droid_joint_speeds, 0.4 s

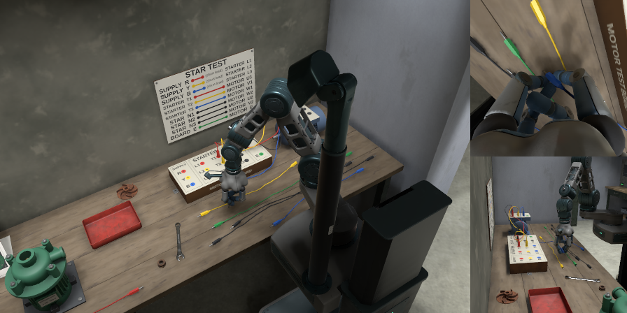R joints 15 -56 23 130 -5 26 117, 434 176 812, -3 7 -100, 27 -96 -8, 0, tips 0 -11 157, 26 0 161, 0 -23 98, 6 0 142. Torso joints 571. Base. Camera -532 624 2006, 67 -32 -67, -49 -87 -7

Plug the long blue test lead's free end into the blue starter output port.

[0.00, 0.00, 0.00, 0.00, 0.00, 0.00, 0.00, 1.00, 0.000, -0.053, 0.017, 0.000, 0.000, 0.000, 0.000, 0.000, 0.000, 0.000, 0.000, 0.000, 0.000, 0.000, 0.000, 0.000]
